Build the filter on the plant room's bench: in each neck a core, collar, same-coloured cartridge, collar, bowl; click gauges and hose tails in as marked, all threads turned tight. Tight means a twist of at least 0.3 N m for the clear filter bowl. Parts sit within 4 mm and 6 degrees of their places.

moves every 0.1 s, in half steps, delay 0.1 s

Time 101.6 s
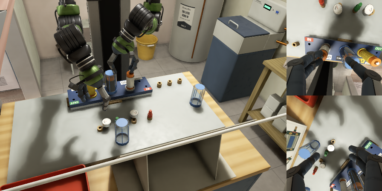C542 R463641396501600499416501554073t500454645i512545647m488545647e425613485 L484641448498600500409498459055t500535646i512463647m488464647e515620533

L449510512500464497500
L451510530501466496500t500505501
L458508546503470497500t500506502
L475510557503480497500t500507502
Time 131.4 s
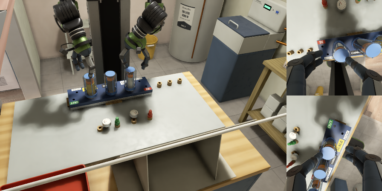C542 R445640442500600500427500568057t500462645i512537647m488536647e412623529 L498640457500600500401500486056t500537645i512464647m488464647e518621538

R457510483500466500500 L512510542500466500500
R452508495501466501500 L524508538500466500500
R456508510501466501500 L534508528501466499500
R469508526503466503500t500502501 L537508511503466497500
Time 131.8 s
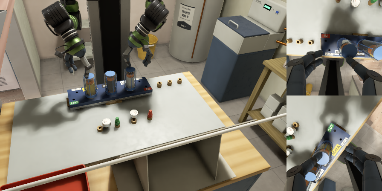C542 R439641441501600499414502551059t500460645i512537647m488536647e412623527 L501641463499600499406499466058t500539645i512464647m488464647e519622547

R485508535503466503500t500504501 L534506494503464497500t500497501
R506506537503464503500 L522506477501464496500
R523508531503464503500t500504501 L510506467500464497500t500497501
R537508514501464504500t500504500 L490508465500464497500
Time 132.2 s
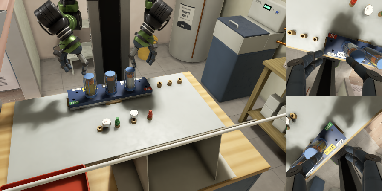C542 R435641445502600499406502533058t500461646i512537647m488536647e412623528 L506641463499600499415499448057t500538645i512464647m488464647e519623550

R544508498501464504500 L472508469501464499500
R542508480503464503500 L456508482503464497500
R535508464503466503500t500498501 L446508497503466497500t500503501
R522508452503472503500t500496501 L445508516501468499500t500505501
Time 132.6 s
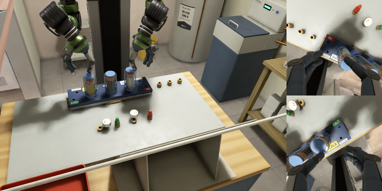C542 R442641446501600499401501512052t500467645i512537647m488536647e413623525 L503641458499600499428499431052t500533645i512464647m488464647e519623548

R508508446500480503500t500495501 L448508530501472499500t500506501
R487508451t500495501 L463508543501480499500t500507501
R471508461t500495501 L479508550
R459508476 L502508549t500505500
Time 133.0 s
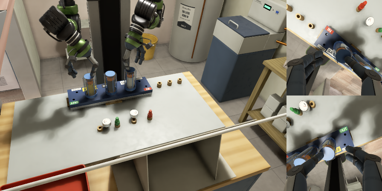C542 R444641438501600500400501498055t500464645i512537647m488536647e414622514 L495641461500600498441499419055t500536646i512464647m488464647e518623553

R453508493 L519508544t500503500
R453508510501502504500 L534508531
R459506527t500504501 L543506517t500497500
R475506543t500506500 L545506497t500495500
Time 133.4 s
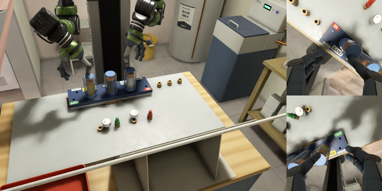C542 R437641435502600500400502498063t500456646i512537647m488536647e413622512 L497641468499600498442498418063t500544646i512464647m488464647e520623560

R492506551t500507500 L542506480t500494500
R512508548t500507500 L531506466t500494500
R527506541t500506500 L515506459t500495500
R540506528t500505500 L497506458t500496501
